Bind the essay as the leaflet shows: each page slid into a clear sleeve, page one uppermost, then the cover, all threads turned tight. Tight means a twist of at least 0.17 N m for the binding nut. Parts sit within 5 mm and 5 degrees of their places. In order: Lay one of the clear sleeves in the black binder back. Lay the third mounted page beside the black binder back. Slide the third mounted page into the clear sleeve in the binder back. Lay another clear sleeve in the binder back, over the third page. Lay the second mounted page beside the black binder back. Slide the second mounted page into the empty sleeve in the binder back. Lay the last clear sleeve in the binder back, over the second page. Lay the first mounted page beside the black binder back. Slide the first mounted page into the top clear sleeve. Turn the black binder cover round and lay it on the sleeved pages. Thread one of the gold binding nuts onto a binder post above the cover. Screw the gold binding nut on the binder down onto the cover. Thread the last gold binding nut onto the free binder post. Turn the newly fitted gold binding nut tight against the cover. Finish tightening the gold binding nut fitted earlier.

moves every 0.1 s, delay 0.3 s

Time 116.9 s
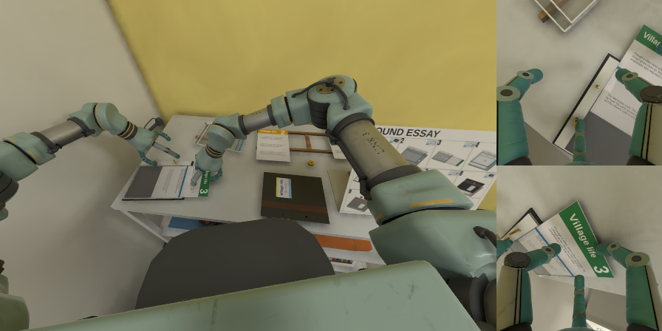C551 R457624342454589498548523415063t500460647i534519646m465520646e548543333 L417620369537590524585479451119t500568647i559466646m441468647e379555287 E492551

Lm501500500
R500500499
hold
hold
hold
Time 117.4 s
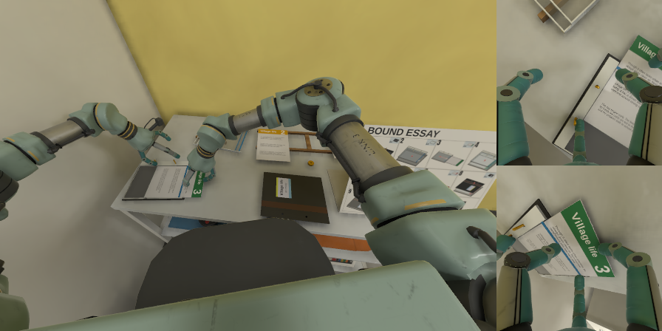C551 R451624341455589498548523415065t500460647i535521647m465520646e543544333 L417620369537590524585479451119t500568647i559466646m441467647e380555287 E492551

R490500499 Lm501500501
R479501499
R469501498500499500500i500499500
R465502498 Lm501500501
R468501498
R474500499
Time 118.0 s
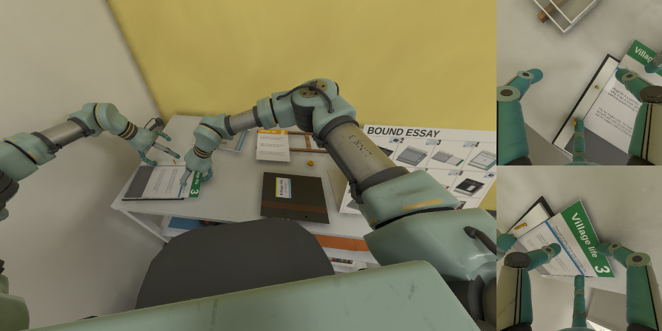C551 R447624341455589498548523415065t500460647i535521647m465520646e540545332 L417620369537590524585478451120t500568647i559466646m441466647e379555287 E492551

R480499499
R485499499 Lm500499500
R491499499
Ri501501501
hold
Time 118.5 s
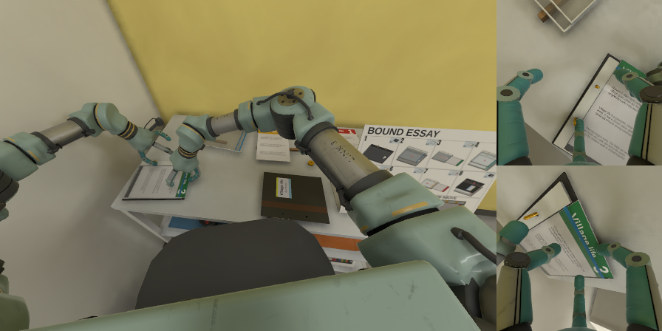C551 R436624341455589498549522416063t500460647i534519646m465520646e529547330 L417620369537590524585478451119t500568647i559466646m442467647e380555287 E492551

Ri502501501 Lm500499501
hold
L502502499
R504497500 L502499499m500499500
R509494500 L502492499
R512485500i502501500 L502484499m499499500
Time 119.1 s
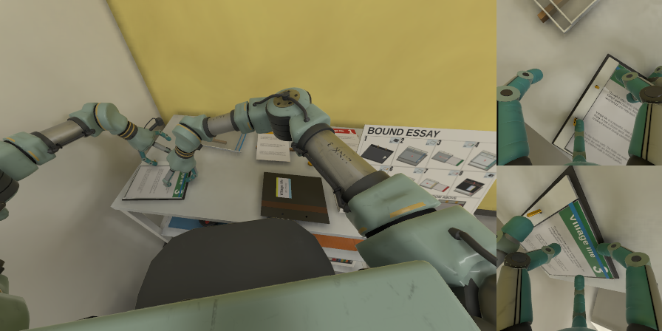C551 R434624341455589498549523416064t500460647i534520647m465520646e526548329 L417620369537590524585478451120t500568647i559466646m441466647e380555287 E492551

R510473499i500501500 L501475499
R506466498i499500499 L501471498m500499500
R503467498 L501473498m501499500
R501476498 L501480498m501500500
R501486499 Lm501501500
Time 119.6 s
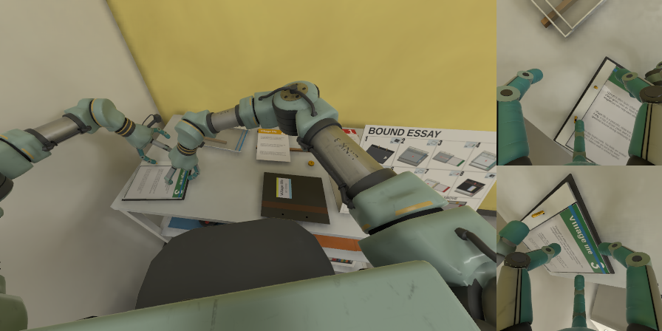C551 R437619341455589498549523416065t500460647i536521647m465520646e530545329 L418615369538589524584478451121t500568647i559466646m440466647e379553286 E492551

hold
R501497499
hold
hold
hold
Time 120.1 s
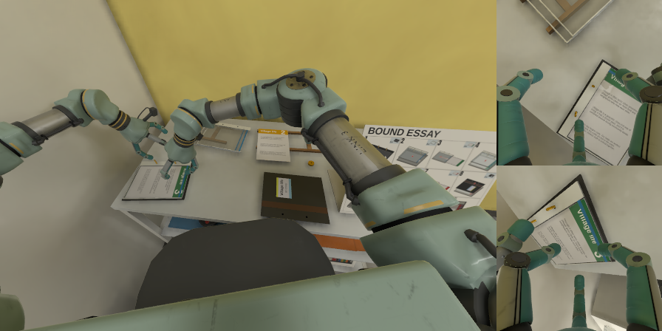C551 R438612341455589498549523416064t500460647i534520646m465520646e531539330 L417610369538589525584477451120t500568647i559466646m441466647e378550286 E492551

R513498504504497499500t500504500i497498500m503498500 L511500505498496500500t500496500i496503500m503502500
R528497511507493497500t500512500i490494500m510494500e517489503 L522501511497491500500t500488500i489507500m510506500
R547496521512488495500t500512500 L537502519495485500500i489507500m510506500
R561495528515484494500t500512500i490494500m510494500 L548502523494481499500t500492500i489506500m510506500
R572494532517481492500t500512500i490494500m510494500 L558501526494478499500t500496500i489506500m510506500
R578494535518479491500t500512500i490494500m510494500 L565500526494477498500t500496500i489506500m510506500
R580494536518478489500t500508500i490494500m510494500 L570498525495476497500t500495500i490506500m510506500
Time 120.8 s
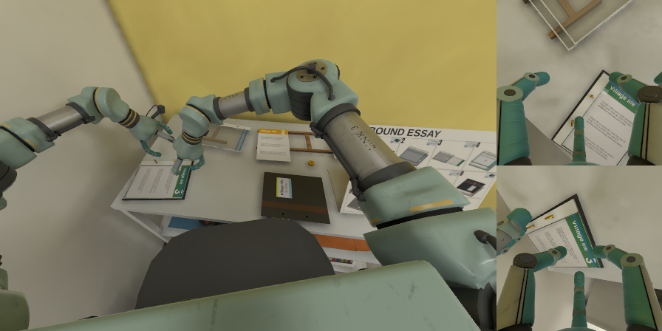C551 R447611345458591502557528422044t500471647i526515646m473516646e536535331 L425610373536590525589475461098t500557647i549472646m450471647e382550289 E492551

R580494537518477488500t500505500i496497500m504498500 L572497523496476496500t500492500i496502500m504502500
R579494538517476487500t500503500i495497500m504498500 L574497520497476496500t500491500i497502500m504502500
R579494539516476485500t500503499i496498499m503498499 L575497517497476495500t500499500
R579495539515475484500t500509496i488494494m512493494 L576497513497477494500t500493499i488507498m513507498
R579496540515474482500t500503499i497498499m503498499e532488493 L576497510498478493500t500497500i499501500m502502500
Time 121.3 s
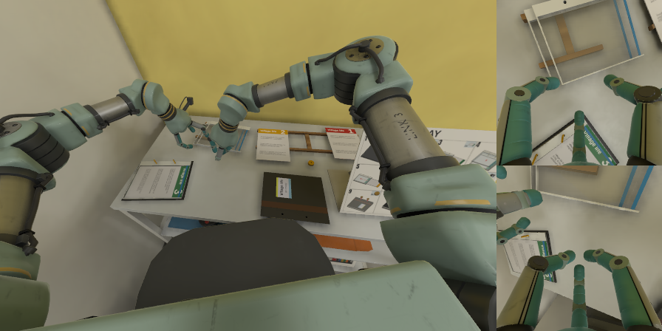C551 R478609360468594514580535451017t500485647i514508647m485509647e556527331 L450610383531591528595470494074t500549647i537479646m462478647e398550303 E492551

R578497541514473481500t500506497i493496496m507496496 L576498507499479492500t500495500
R577498542512472479500t500496502i505503503m496502503e526500495 L576498504499479491500t500497500
R576499543510471477500e524510497 L576498500499479490500
R576501544509470476500e521516499 L575498498499480490500
R575502546507469475500t500498501i502501501e515520501 L576498495499481489500m500499500
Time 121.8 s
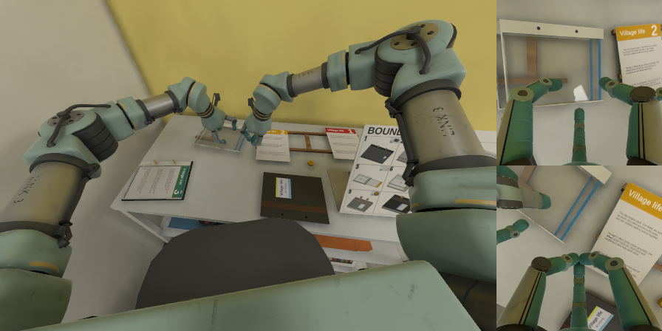C551 R510609377483595525597520490001t500491644i507504644m492504643e572521328 L481610389529590534589462524063t500542646i533481646m466481647e418551313 E492551

R574504546505469473500e507521503 L575499492499481488500
R572505547503468471500e499524505 L574500489499482487500
R570507547501468470500e490527508 L571500486499483487500
R563507545498469471500e482532510 L564500485499485488500
R554507540496472474500e476534511 L555500485498487489500
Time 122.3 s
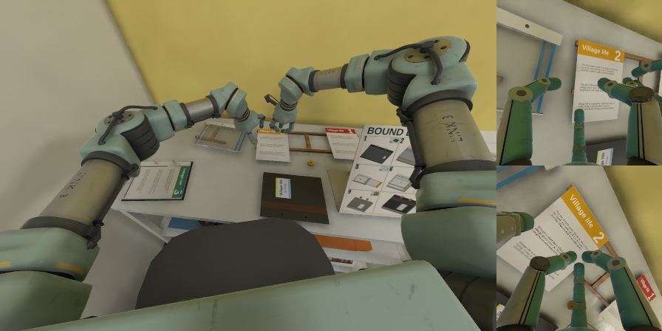C551 R541610397503595532594486532010t500487647i511507646m489506646e581526327 L512610388531586540573451548064t500540646i535480646m466480647e438554317 E492551

R542506532496478478500e474533510 L543500487498490491500
R530505523497483483500 L532500490499493493500
R517503513498490489500 L519500493
L509499495500498498500
hold
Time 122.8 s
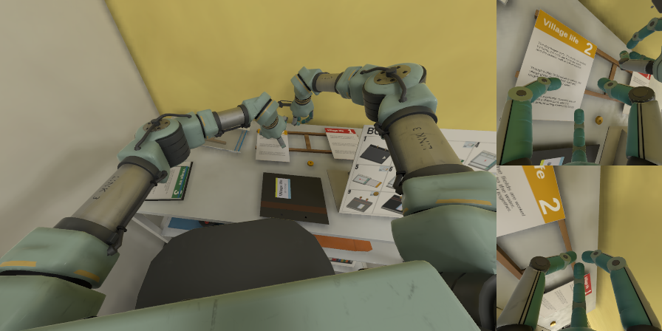C551 R565614414524591534564459565010t500487647i511507646m489506646e576537330 L535611383536582545554443562064t500540646i535480646m466480647e455558317 E492551

L500498498
hold
R500498498
hold
hold
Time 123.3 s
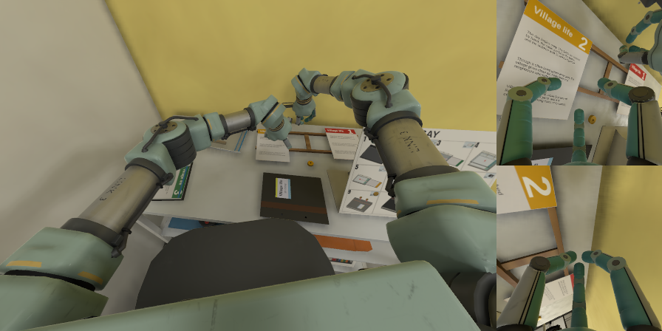C551 R568614417528590534557456569010t500487647i511507646m489506646e572541331 L539611382537581545551442563064t500540646i535480646m466480647e459559316 E492551

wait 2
R497498497 L497498498
L496498498
hold
R498497497
hold
R499498497
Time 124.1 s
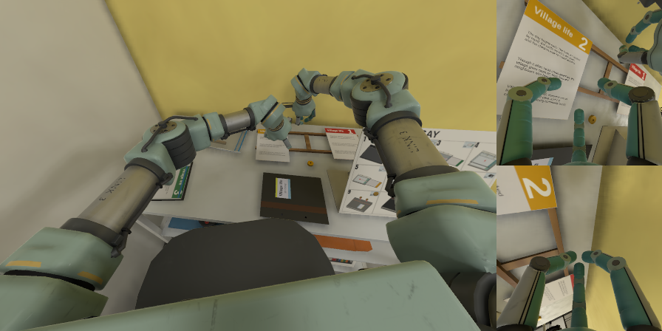C551 R568615417528590534557456569010t500487647i511507646m489506646e572541331 L539611382537581545551442563064t500540646i535480646m466480647e458559316 E492551

hold
B500500501
B500500510
B500500524
B500500541
B499500554
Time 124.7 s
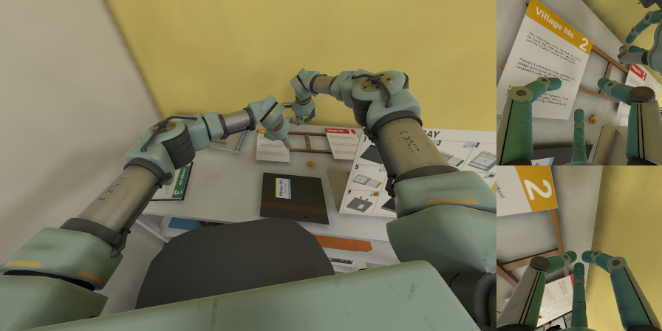C551 R568614416528590534557456569010t500487647i511507646m489506646e572541331 L539611382537581545551442563064t500540646i535480646m466480647e458559316 E492551

B499500565
B499501571
B500501574
B500500571
B500500564
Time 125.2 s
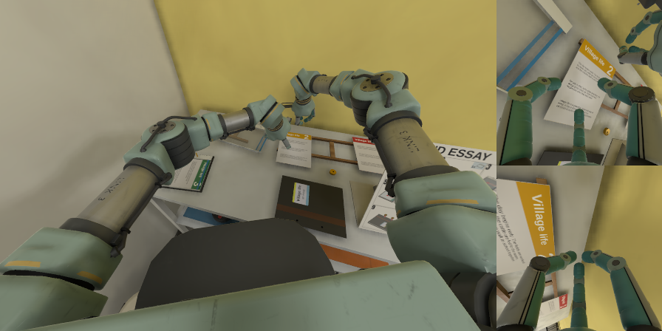C551 R568615416528590534557456569010t500487647i511507646m489506646e575541329 L538611382537581545551442563064t500540646i535480646m466480647e460559317 E492551

B499500553
B499500539
B500500523
hold
hold
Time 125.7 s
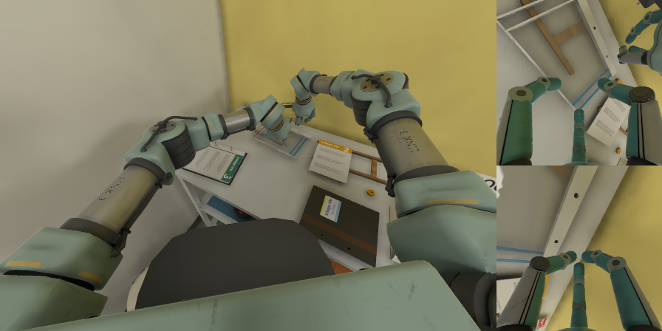C551 R568615416529590534557456569010t500487647i511507646m489506646e574541330 L539611382537581545551442563064t500540646i535480646m466480647e460559317 E492551

hold
hold
hold
hold
hold
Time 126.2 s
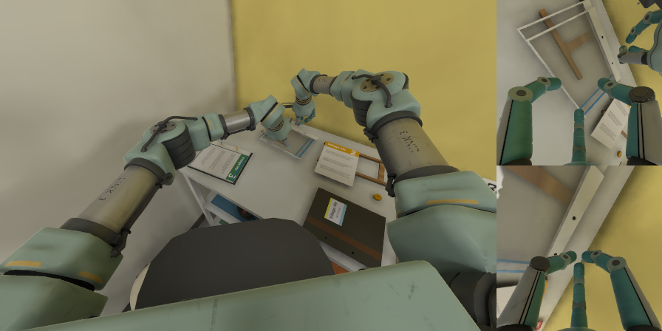C551 R568615416528590534557456569010t500487647i511507646m489506646e572541331 L539611382537581545551442563064t500540646i535480646m466480647e458559316 E492551

hold
Rt500517492
Rt500527481
Rt500526479
Rt500522476
Rt500517478
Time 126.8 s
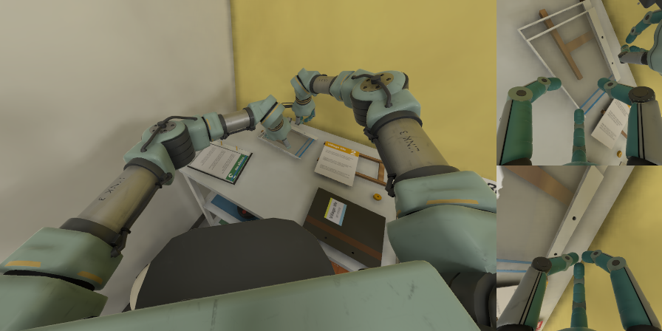C551 R568615416528590534557456569004t500496643i511507646m489506646e572541331 L539611382537581545551442563064t500540646i535480646m466480647e458559316 E492551

Rt500512483
Rt500505486
Rt500501494
Rt500499497
Rt500499497
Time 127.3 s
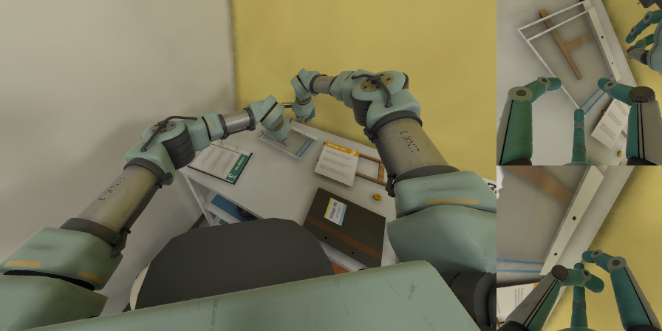C551 R568615416528590534557456569021t500528609i512507647m488507647e572541331 L539611382537581545551442563064t500540646i535480646m466480647e458559316 E492551

Rt500499496
Rt500500496
Rt500500497
hold
R499504498 L499504498
R499513499 L500513498
R499523500t500500501 L500522497500501500500
R499527500 L500526497
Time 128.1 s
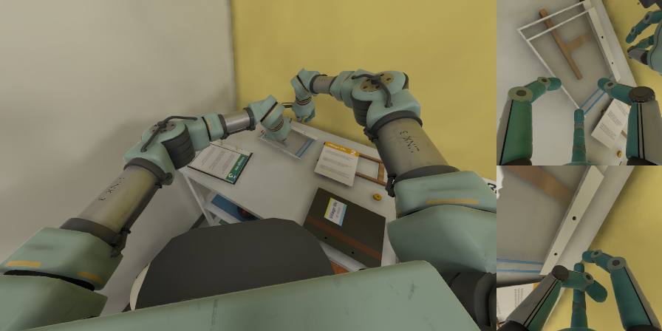C551 R568615416528590534557456569020t500527599i512507647m488507647e572541331 L539611382537581545551442563064t500540646i535480646m466480647e458559316 E492551

R499527500t500501502 L500526498
R498523498t500501502 L500522498
R499516498t500501502 L500517498
R500509497
R498502496t500500501 L500503499
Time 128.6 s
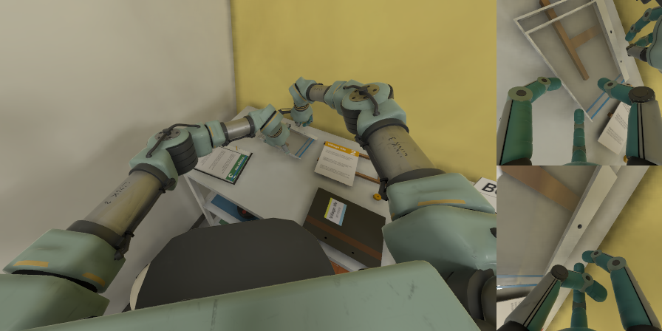C551 R568623417528590534557456569021t500528600i512507647m488507647e569548332 L539619382537581545551442563064t500540646i535480646m466480647e459564315 E492551

R496499493t500499499 L501499501
R495498491t500499498 L502498502
R495498491500500501500 L502498503
R496498493 L502498502
hold
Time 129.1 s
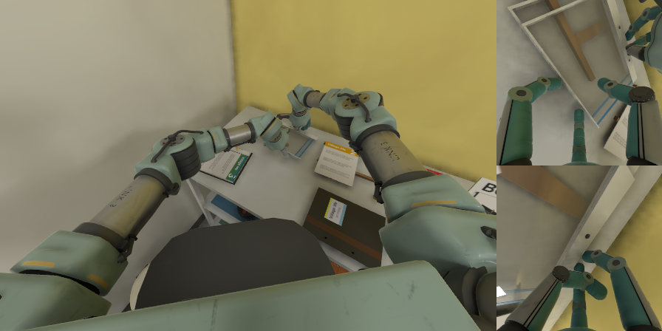C551 R567628417528590534557456569021t500528602i512507647m488507647e568551332 L539624382537581545551442563064t500540646i535480646m466480647e461567314 E492551

R497498496t500500501i500498499 Lm500502500
Rt500501502i499496499m501496499
Ri499494498m501494498 L500498499501500499500
Ri498492498m501492498 Li500502501m500503500
Ri498491497m501491497 Lm500504500
Li500503501
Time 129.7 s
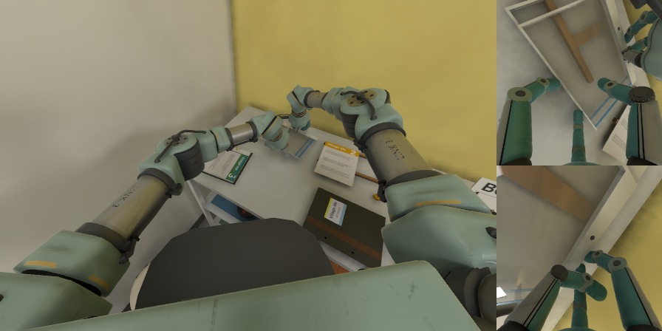C551 R566628416528590534557456569022t500528601i512509647m488509647e570550332 L540624383537582545552442563065t500540646i535479646m466478647e463567314 E492551

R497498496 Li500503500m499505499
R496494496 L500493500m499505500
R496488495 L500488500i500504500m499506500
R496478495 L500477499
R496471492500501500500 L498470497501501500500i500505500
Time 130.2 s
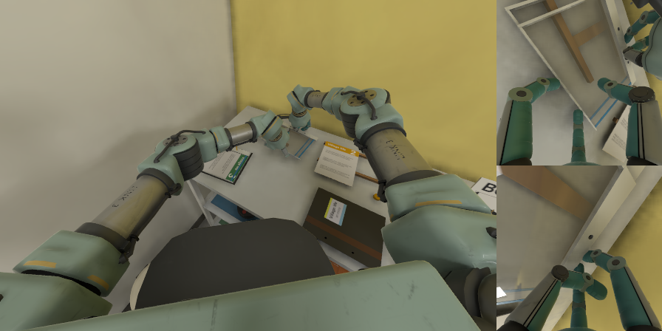C551 R567628416528590534557456569021t500529602i512506646m488506646e570550332 L540624383537581545551442563065t500540646i535478647m466478647e462567314 E492551

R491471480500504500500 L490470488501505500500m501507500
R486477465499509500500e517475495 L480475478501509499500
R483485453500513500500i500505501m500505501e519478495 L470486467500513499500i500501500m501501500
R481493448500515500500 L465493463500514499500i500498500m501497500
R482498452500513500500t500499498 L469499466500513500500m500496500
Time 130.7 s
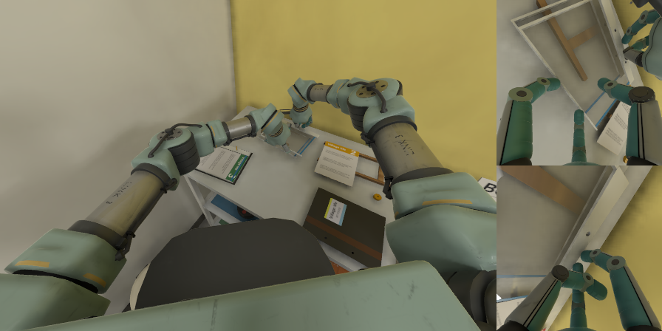C551 R566621414528590534558456569019t500529602i511502645m488502645e573543331 L539617382538581545552441562064t500540646i535481647m464482647e459563316 E492551

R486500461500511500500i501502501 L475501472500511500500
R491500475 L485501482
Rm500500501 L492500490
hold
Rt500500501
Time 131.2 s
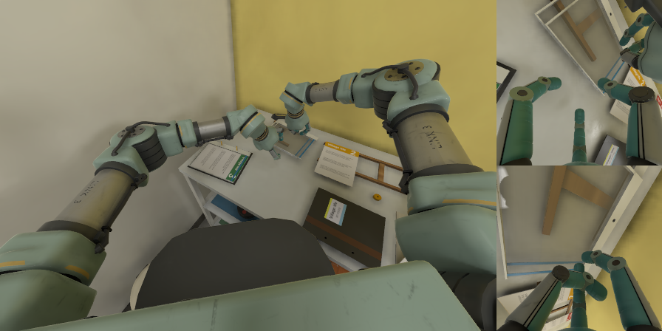C551 R559618396533590529569456557020t500528600i511507646m488507646e580535329 L528614370545581538562441552064t500540646i535481647m466481647e439562316 E492551

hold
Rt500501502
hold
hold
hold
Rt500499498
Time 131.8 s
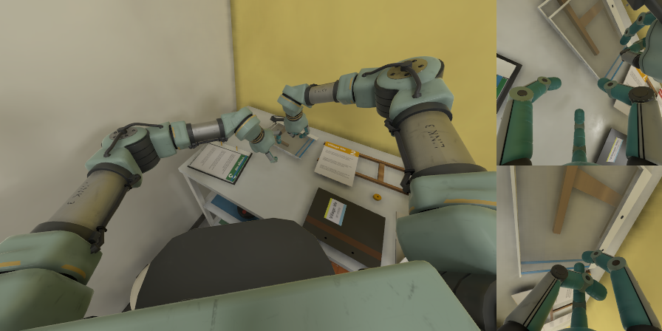C551 R558618393534590528571456555021t500528602i511507646m488507647e580534329 L527615368546581537563441550064t500540646i535481647m465480647e436563316 E492551

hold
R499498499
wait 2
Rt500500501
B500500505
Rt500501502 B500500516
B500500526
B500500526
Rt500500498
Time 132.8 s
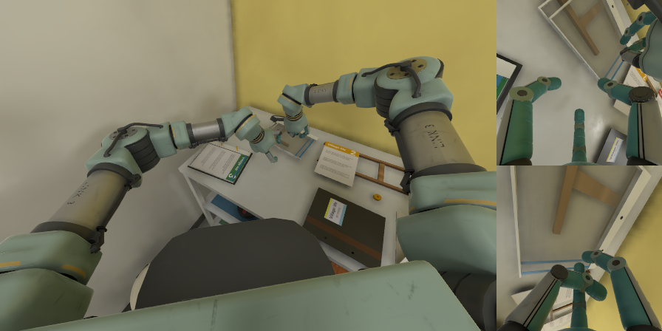C551 R558618393534590528571456555020t500528601i511507646m488507647e580534329 L526615368546581537563441550064t500540646i535481647m465480647e436563316 E492551

hold
hold
R501499499500500500500
hold
Rt500500501
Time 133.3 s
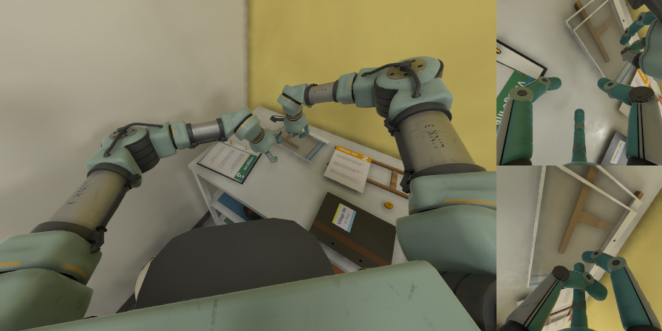C551 R558618393534590528571456555021t500528601i511507646m488507647e581534329 L527615368547581537563441550064t500540646i535481647m465480647e436563316 E492551

Rt500500502
hold
hold
R508497506499498501500 L509497503500498500500
R518495515498497502500t500500498 L519495508500496500500
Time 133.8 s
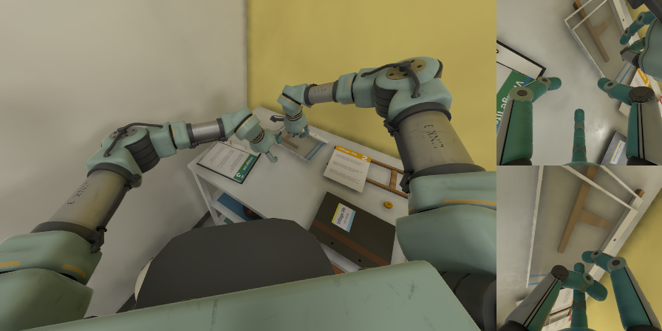C551 R558618393534590527571456555021t500528601i511507646m488507647e580534329 L526615368546581537563441550064t500540646i535481647m465480647e436563316 E492551

R531493526496494503500 L532493515500494500500
R540492533496493504500 L540491519500493500500
R544491536496492504500 L544491521500492500500
R542491535497492504500 L542491520500492500500
R535492529498492503500t500500501 L535492516500493500500
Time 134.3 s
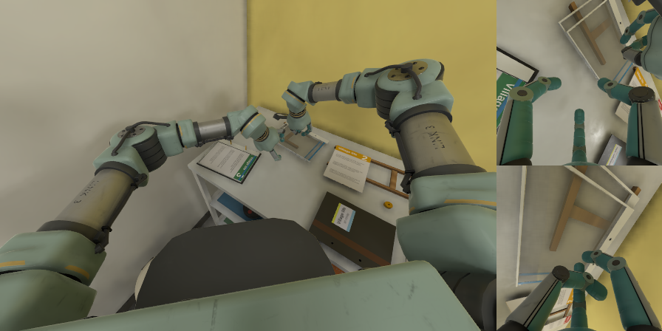C551 R563618398532591526570458558021t500528601i511507646m488507647e582535329 L531614370545581538562441552064t500540646i535481647m465480647e442562317 E492551

R526493522498494502500t500500502 L527493512501494500500
R515495513499496501500 L516495507
R507496505
L501497500
Rt500500498
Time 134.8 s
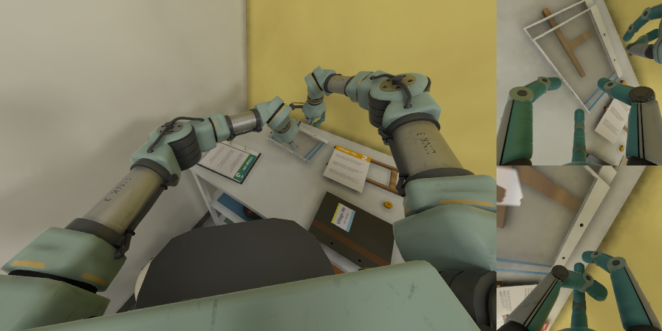C551 R578615411524594525565465568021t500528601i511507646m488507647e579541329 L547611378541581542556442559064t500540646i535481647m465480647e463559316 E492551

hold
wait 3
R500498496t500500501
Rt500500502
hold
hold
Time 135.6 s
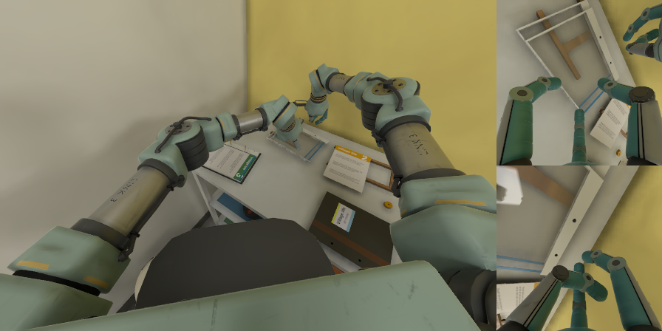C551 R580615413523594525564466569021t500528600i511507646m488507647e578543330 L549611380540581543555441559064t500540646i535481647m465480647e467559315 E492551

hold
Rt500500498
Rt500499498
R498504497 L499504498
R498514497501500500500 L499514498
R498523497 L500524497
R499528497t500501501 L500529497
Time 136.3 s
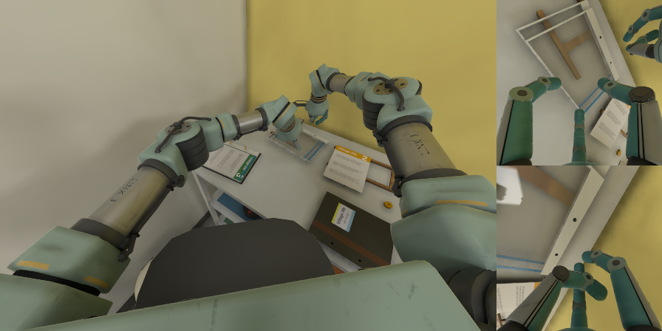C551 R580615413524594525564466569021t500528601i511507646m488507647e578543330 L549611380540581543555441559064t500540646i535481647m465480647e466559315 E492551

R499526497 L500529497
R499524497t500501502 L499525498500500500500
R499517497 L499518498
hold
R498502496t500499498 L500503499
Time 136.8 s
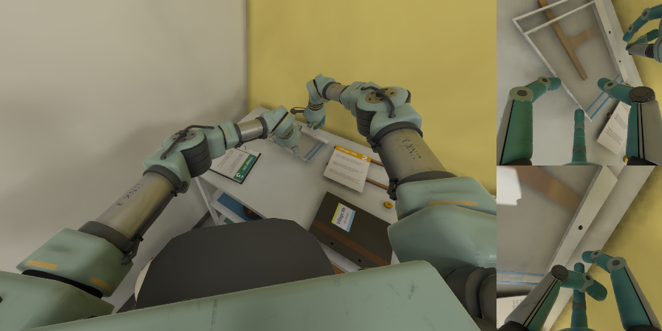C551 R580624413523594525564466569021t500528601i511507646m488507647e577549330 L549620379540581543555441559064t500540646i535481647m465480647e468564314 E492551

R496498493 L501499501
R494498491 L502498502
R494498491 L503498502
R495498492 L502498501
Rt500500501m500499499
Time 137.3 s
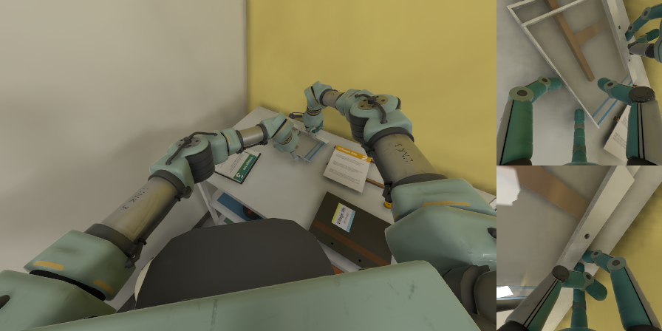C551 R580629413523594525564466569020t500528601i511507646m488507647e576552330 L550625380540581543555441559064t500540646i535481647m465480647e470567313 E492551

Rt500501501i500496499m500497498 Li500501499
Rt500501502i500493499m500494498
Ri499490498m500491497 Li499502499m500503500
Ri499489497m500489497 Li499503500m500504500
Ri498488497m500488497
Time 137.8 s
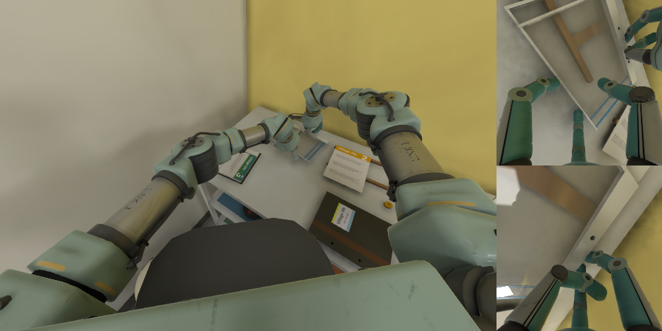C551 R579628411524594526564465568023t500528602i512509647m488509647e578550330 L551625381540581542555442560066t500540646i535478646m465478647e472567312 E492551

Li499504500m501505500
Li499505500m501506500
R495497496 L501496500m501507500
R495495496 L501494501i499506500
R495490496 L501489501m501508499
R495486495 L501485500i500507500
Ri500504500m502504501 L501485499m502509499
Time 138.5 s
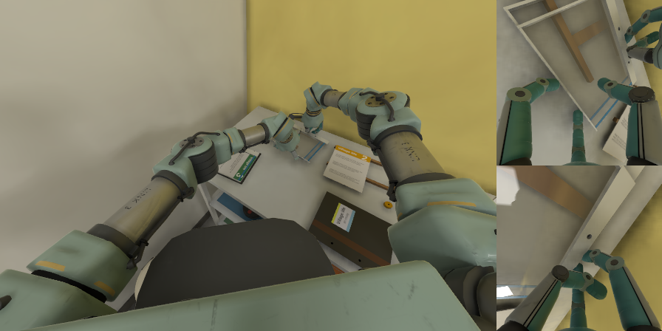C551 R579628411524594526564465568020t500529603i512504647m487504646e579550330 L550625380540582542556442560066t500540646i535478646m465477647e471567312 E492551

R496492495t500499498i500508500m503507502 Li500507500m501509500
Ri500509498m504508501 Li499507500
Ri498503497 Lm501506500
Rt500500499i497495497m503495498 Li499503500
Ri497487497m501488496 Li499501500m501502500
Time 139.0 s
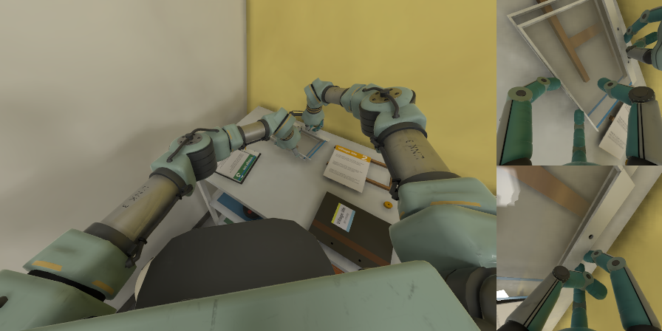C551 R579625411524594526564465568024t500528602i513510648m488510648e579548330 L550621381540581542556442560064t500540646i535481647m465481646e471565313 E492551

R497495495499500502500t500500501i497482498m500484495 L498495497m501501500
R494490492497500504500 L496491495501500499500i500501500m501501500
R489486488494500507500t500500502i500497501m499497500 L492488491502500499500m501502500
R483484482492501509500m499500501 L485487487503501499500
R476485476490502510500i501501501 L476488481503503499500
